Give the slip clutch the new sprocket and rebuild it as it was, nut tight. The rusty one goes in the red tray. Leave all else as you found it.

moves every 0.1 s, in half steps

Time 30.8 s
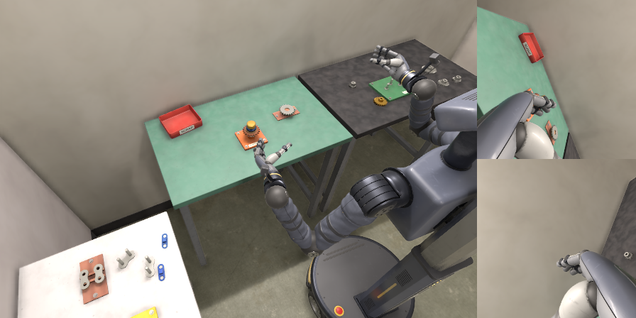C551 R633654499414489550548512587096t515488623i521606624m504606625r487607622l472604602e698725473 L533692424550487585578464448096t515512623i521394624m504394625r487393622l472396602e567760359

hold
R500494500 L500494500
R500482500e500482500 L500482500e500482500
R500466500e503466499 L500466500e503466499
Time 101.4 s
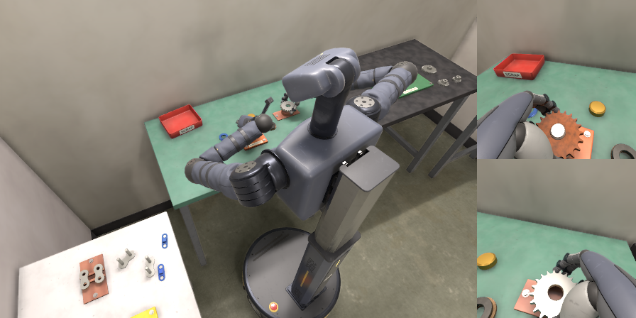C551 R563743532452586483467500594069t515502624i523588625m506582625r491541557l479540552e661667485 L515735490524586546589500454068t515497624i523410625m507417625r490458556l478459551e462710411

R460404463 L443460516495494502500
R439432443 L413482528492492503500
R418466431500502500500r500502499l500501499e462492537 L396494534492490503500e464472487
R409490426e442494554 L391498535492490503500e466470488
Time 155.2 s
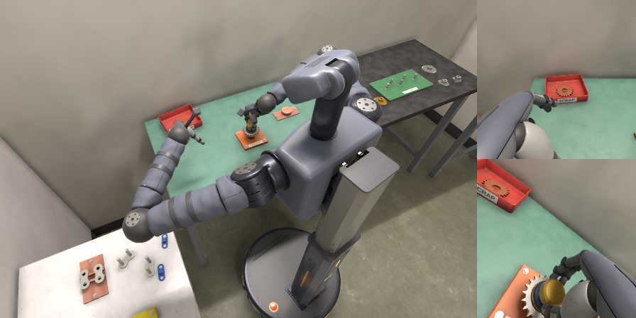C551 R515731491499600500472500596034t516522624i524571625m505571625r490543556l478542551e591662509 L453710456537585538571500430096t515512623i524394624m506394626r490460566l479461559e432682343

R502502501499614497500t503528491i498485496m500487495e397504478
R500502500499612497500e402478472
R500502500499612497500m500487496e409458467
R503500499499588497500t503529491e435464470
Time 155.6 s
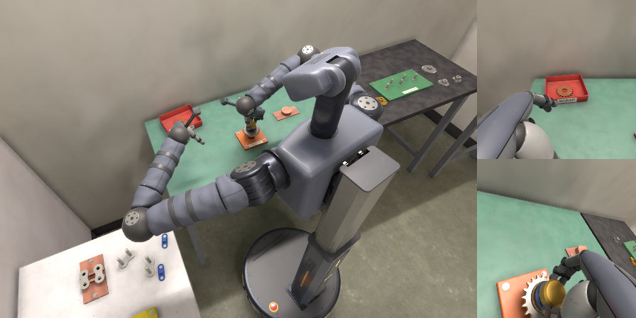C551 R515731491499600500550500587034t515521624i524570625m505571625r490543556l478542551e571657503 L453711456537585538571500430096t515512623i524394624m506394626r490460566l479461559e432681343

R500500500500458500500e535518515
hold
hold
hold
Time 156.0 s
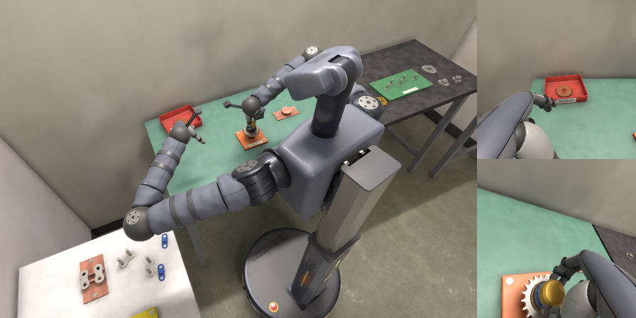C551 R515731491498600500525501597034t517521624i524570625m505570625r490543556l478542551e575660505 L454711456537585538571500430096t515512623i524394624m506394626r490460566l479461559e432681343

hold
hold
hold
R500502500500512500500
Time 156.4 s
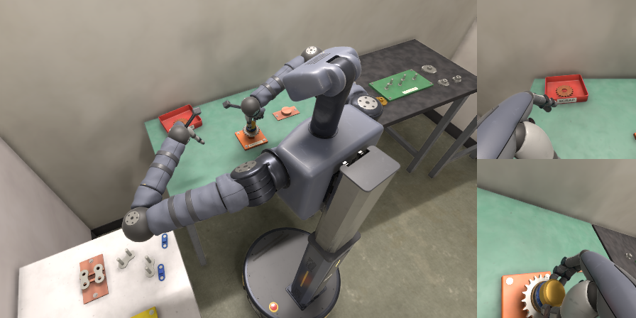C551 R515731491499600500526500596034t516521624i524570625m505570625r490543556l478542551e575660505 L454711456537585538571500430096t515512623i524394624m506394626r490460566l479461559e432681343

R498502499498526499500e481496493
R497502501498528499500e478484491
R498504499500524500500
R500504500500516500500
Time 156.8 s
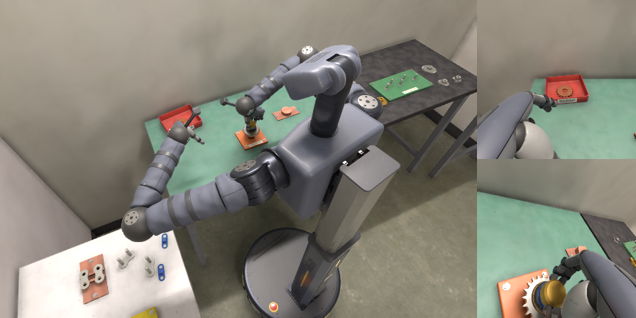C551 R515731491499600501542500591034t513522624i524570625m505571625r490543556l478542551e571658503 L453711456537585538571500430096t515512623i524394624m506394626r490460566l479461559e432680342

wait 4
R500500500500500500500
hold
hold
Rt507529491m500486495
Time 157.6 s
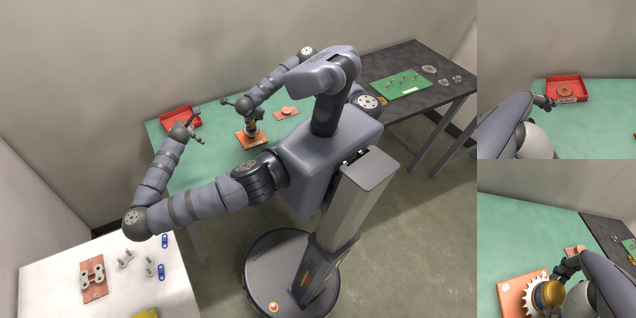C551 R515731491499600501545499589034t513522624i524570625m505571625r490543556l478542551e570659503 L453711456537585538571500430096t515512623i524394624m506394626r490460566l479461559e432680342

hold
R500502500500496500500t503515497i499493499m500493498
R500502500497488501500t499500500i500499500m500500501
R499502502497464501500t499499500i500501500m500502500
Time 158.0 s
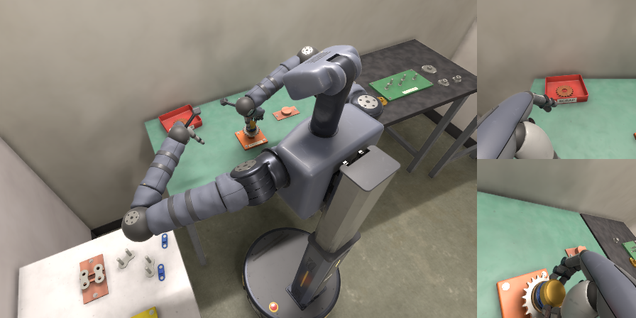C551 R515731491499600501543500591035t515521624i524571626m505571625r490543556l478542551e571658504 L453711456537585538571500430096t515512623i524394624m506394626r490460566l479461559e432680343

R499504502500430500500t499497500i500502500m500503500
R500504500500406500500t499497500i500504500m500504500e562470519
R502502501500398500500t499496500i500504500m500505500r500499502l500499501
R503498499500396500500t500498500m501502500r500497503l501497503e588470517
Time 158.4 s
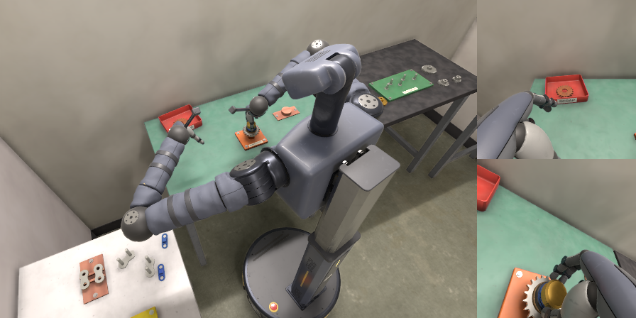C551 R515732491499600499490501600042t514517625i524574626m505575626r490543556l478542551e583653507 L453711456537585538571500430096t515512623i524394624m506394626r490460566l479461559e432679342

R503498499500394500500t501500500r500498506l500499504
R500498500500394500500i499501500r500499504l500499503e597478508 L500498500
R500498500499396502500r500500503l501499506e582474500
R501500498499402502500t500501500r500501504
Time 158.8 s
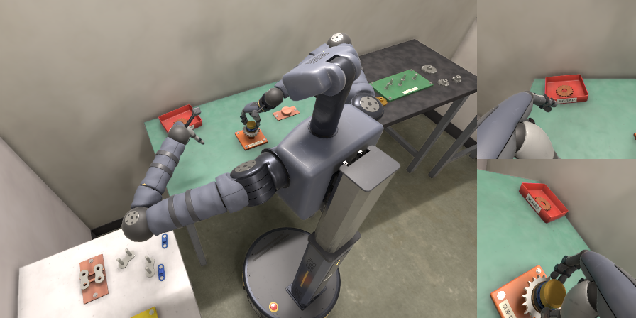C551 R515732491501600499418501557045t515517625i524576626m506576626r490540561l478540556e601648509 L453711456537585538571500430096t515512623i524394624m506394626r490460566l479461559e432680343

R501500498500410500500e529454492
R501500498498418499500r500500502
R497496501499440502500r500500502
R496496503499464502500r500499501
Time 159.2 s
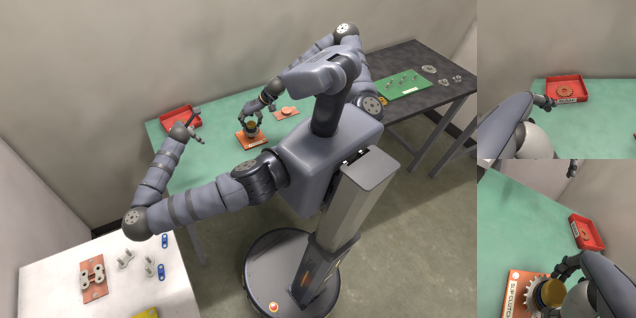C551 R515732490501600499400501502044t515517625i523576626m506576626r490541565l479539559e602637506 L453711456537585538571500430096t515512623i524394624m506394626r490460566l479461559e432680342

R501500503500474500500e468456484
R501500503500476500500
R500500500500476500500
R500500500499476502500
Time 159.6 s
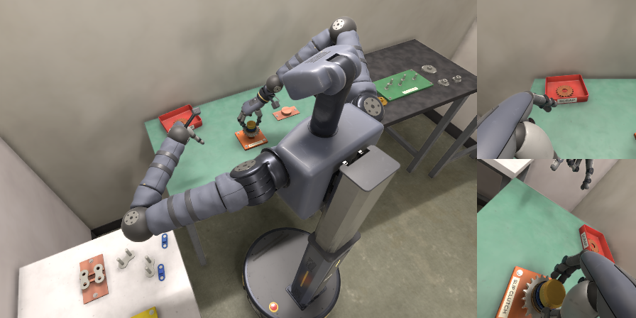C551 R515732491501600499401501486044t515517625i523576626m506576626r490540566l479539559e599634505 L453711456537585538571500430096t515512623i524394624m506394626r490460566l479461559e432680342

R502500501499476502500
R502500501500476500500e530562515
R501500498501466498500e529578514
R498500499500444500500e522604513
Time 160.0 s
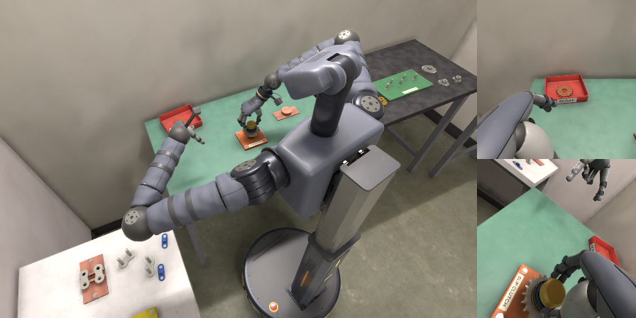C551 R515732491501600499405501468044t515517625i523576626m506576626r490540566l479539559e607649509 L453711456537585538571500430096t515512623i524394624m506394626r490460566l479461559e432680342

R500500500500426500500e500600509
R503502504500412500500
R500500500500402500500
R496498498499398502500e417520497
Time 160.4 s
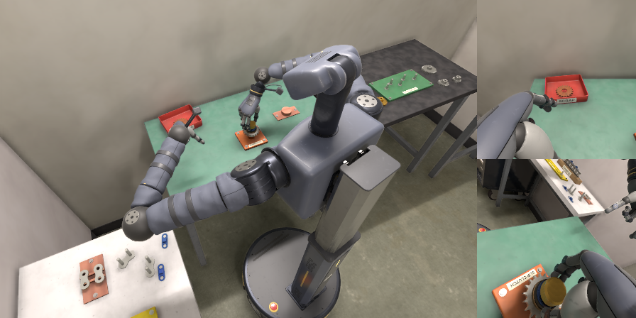C551 R515732491501600500446501416044t515517625i523576626m506576626r490540566l479539559e601665510 L454711456537585538571500430096t515512623i524394624m506394626r490460566l479461559e432680342

R497500496500396500500
R500500500502396501500
R502500501503396499500e407496481
R502500501503396499500e407484476
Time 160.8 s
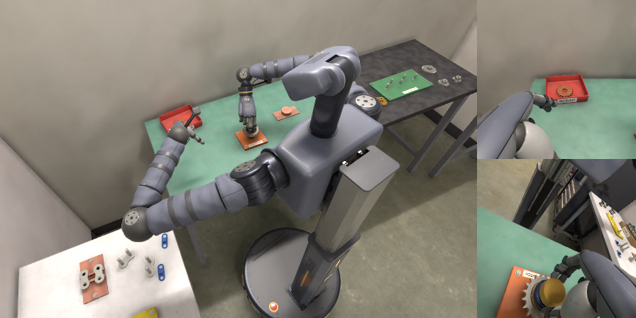C551 R515732491500600500519500402044t515517625i523576626m506576626r490540566l479539559e582667507 L453711456537585538571500430096t515512623i524394624m506394626r490460566l479461559e432680343

R500498500501396498500e418480473
R500500500503396499500
R500500500503398499500t500503500i500497500m500497500e441486475
R502500501503418499500t500505500i500495500m500495500
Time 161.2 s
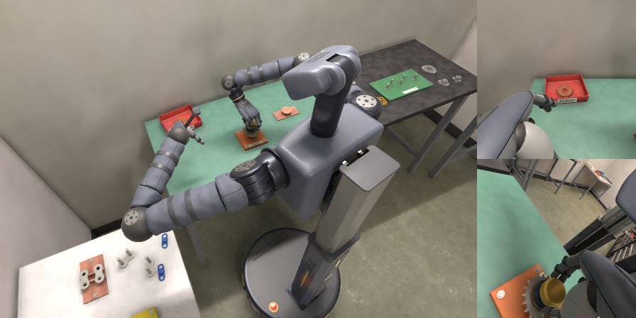C551 R515732490500600500582500443044t515517625i523576626m506576626r490540566l479539559e567664502 L453711456537585538571500430096t515512623i524394624m506394626r490460566l479461559e432680343

R501498503503448499500t500505500i500495500m500495500
R501500503500474500500t500505500i500499500m500496500
Rt501513498i500493499m500494498
Rt502529491i499484496m500486495r500500497l500500498
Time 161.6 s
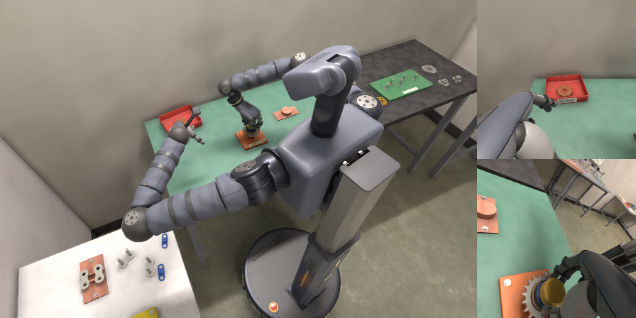C551 R515732490500600500594500465037t515521625i523574626m506572626r490540566l479539559e564663500 L453711456537585538571500430096t515512623i524394624m506394626r490460566l479461559e432680342

Rt503538485i498479494m500481492l501500497
Rt503533488i498482495m500483493r500500497
Rt502528490i498484496m500485494r500500497l501501497
Rt502525492i498487497m500487495r500500497
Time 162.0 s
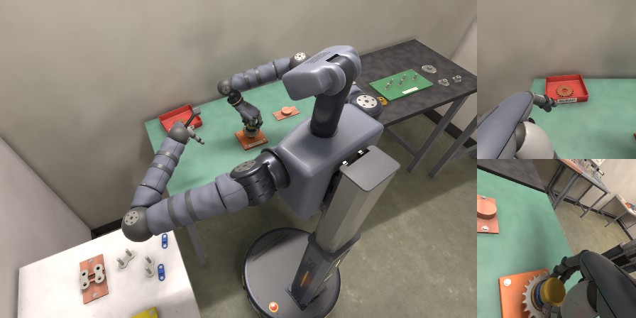C551 R515732490500600500594500465035t515523624i524572625m506572625r490540561l480539556e564663500 L453711456537585538571500430096t515512623i524394624m506394626r490460566l479461559e432680342

R501500503502530501500t503530490i498483496m500484494l500500498
R501500503502574501500t503532489m500483494r500500497l500500498e529506514
R502500501502604501500t505533488i498482495m499482493l500500498
R500500500500612500500r500501497l500501498e563512526
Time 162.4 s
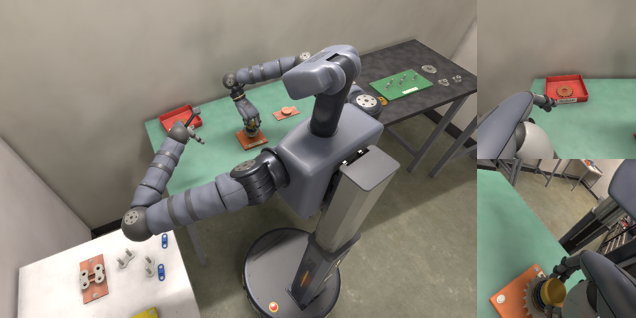C551 R515732491501600501560501420034t511523624i525572625m507572625r490540558l479539553e569665503 L453711456537585538571500430096t515512623i524394624m506394626r490460566l479461559e432680342

R500500500500612500500t508532489i497484495
R500498500500612500500t509531490i497484496m499483494l500501499e594500526
R500500500501612503500t510529490i497485496m499484494r499501499l500501499
R498500499501612503500t510528491i497486497m499485495e603488517
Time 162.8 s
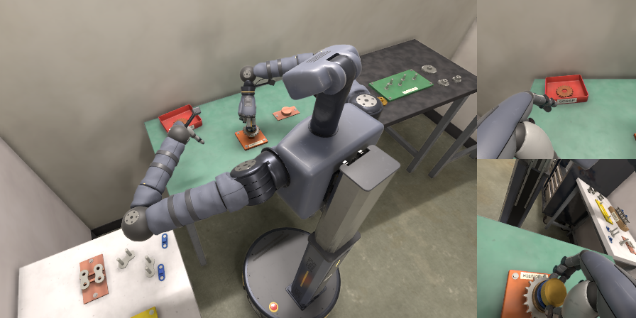C551 R515732491501600501483501401034t509523624i525571625m506572625r490541557l479541552e588665508 L453711456537585538571500430096t515512623i524394624m506394626r490460566l479461559e432680342

R497498501500614500500t511527492i497487497r499501499l500501499
R496500503500614500500t514528492r500502499e590472507
R495498502501602503500t518527492i497489497e572460500
R494498504501586503500t521526492e542444496
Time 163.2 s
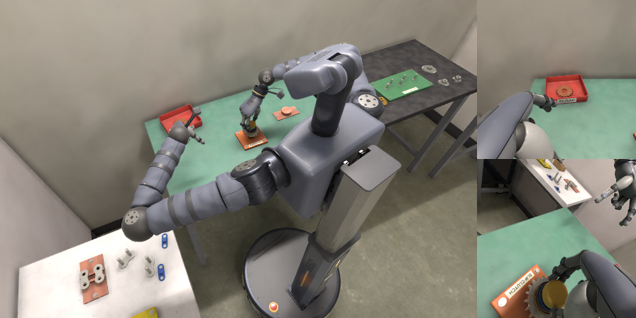C551 R516732490502600499420501440032t502524622i525568625m507573625r490543556l478542551e606660510 L454711456537585538571500430096t515512623i524394624m506394626r490460566l479461559e432679342

R494500508502574501500t525525493i497492498m498486495
R494498508502566501500t526524494
R494498508502548501500t526522495i496494498e495442493
R500500500500480500500m498487496e499518502 L499502502
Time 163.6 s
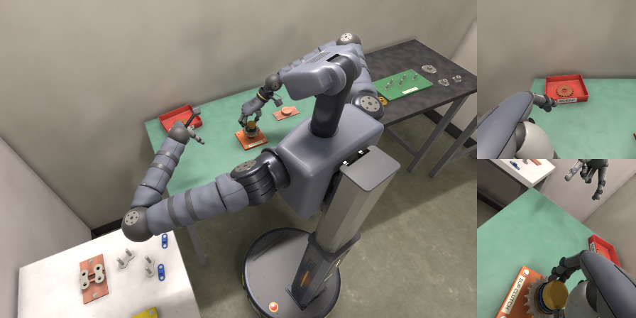C551 R515732489501600498405500469030t498524622i526566624m507572625r490543556l478542551e608649509 L453711456537585538571500430096t515512623i524394624m506394626r490460566l479461559e432680342

hold
hold
R500502500501502498500i496492498
hold
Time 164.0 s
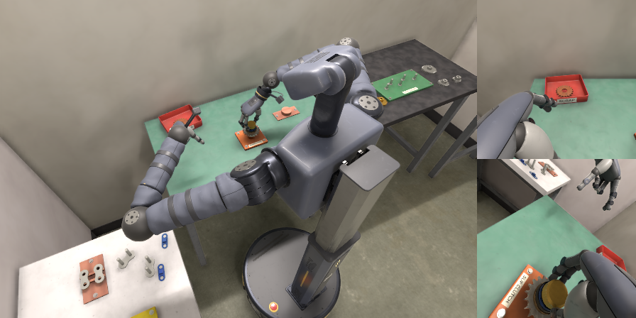C551 R515732490501600498411500455032t502523623i525569625m505572625r490543556l478542551e608654509 L453711456537585538571500430096t515512623i524394624m506394626r490460566l479461559e432680343

Rt525524494i496491498
hold
hold
hold
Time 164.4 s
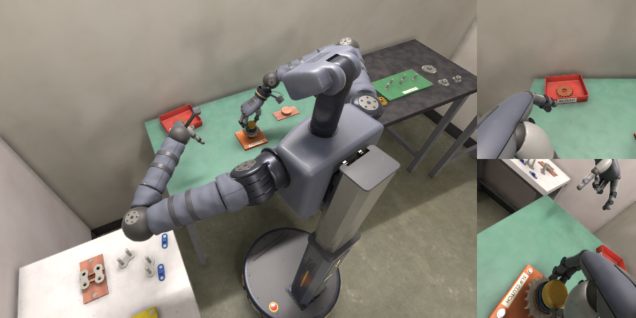C551 R515732490501600498411500455032t502523623i525569625m505572625r490543556l478542551e608654509 L453711456537585538571500430096t515512623i524394624m506394626r490460566l479461559e432680343

hold
hold
hold
hold
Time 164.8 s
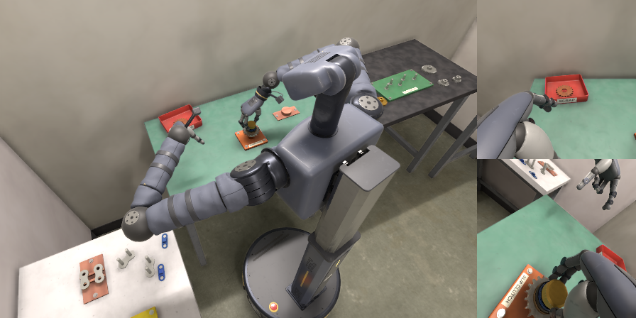C551 R515732490501600498411500455032t503523623i524569625m505572625r490543556l478542551e608654509 L453711456537585538571500430096t515512623i524394624m506394626r490460566l479461559e432680343

hold
hold
hold
hold
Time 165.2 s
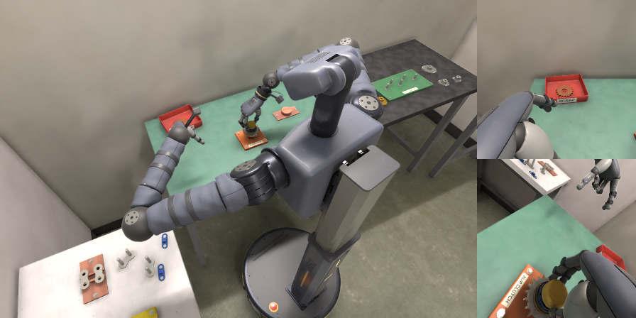C551 R515732490501600498410500455033t504523623i524569625m505572625r490543556l478542551e608654509 L453711456537585538571500430096t515512623i524394624m506394626r490460566l479461559e432680342

hold
hold
hold
hold
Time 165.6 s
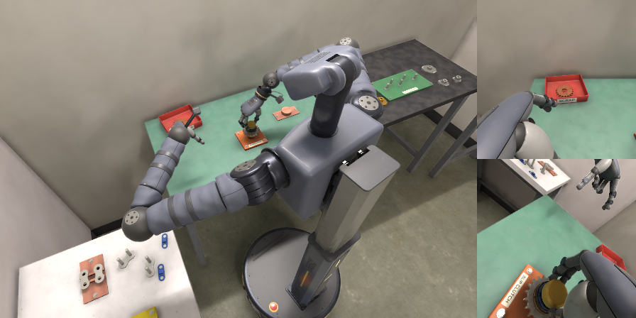C551 R515732490501600498410500455033t504523623i524569625m505572625r490543556l478542551e608654509 L453711456537585538571500430096t515512623i524394624m506394626r490460566l479461559e432680342

hold
hold
hold
hold
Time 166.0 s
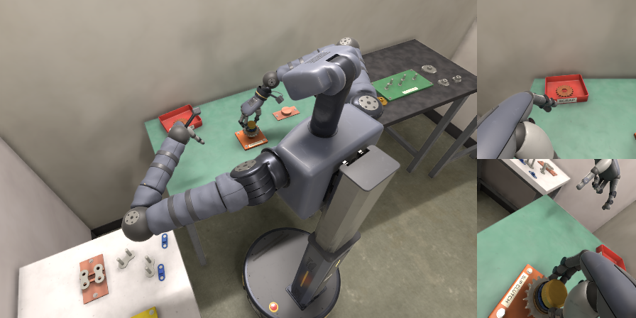C551 R515732490501600498410500456033t505523623i524569625m505572625r490543556l478542551e608654509 L453711456537585538571500430096t515512623i524394624m506394626r490460566l479461559e432680343

hold
hold
hold
Rt522525493i496490497
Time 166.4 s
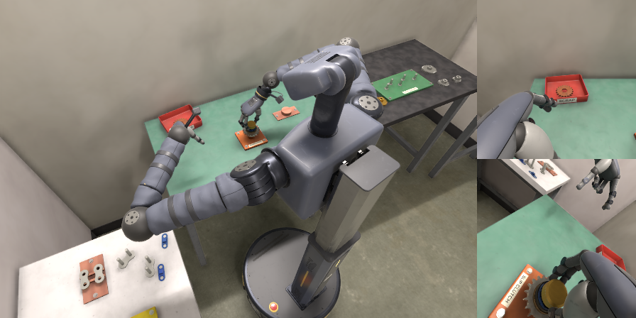C551 R515732490501600498410500456033t505523623i524569625m505572625r490543556l478542551e608654509 L453711456537585538571500430096t515512623i524394624m506394626r490460566l479461559e432680343

hold
Rt522526493
Rt523527492i497488497m500487496
R501500498500500500500
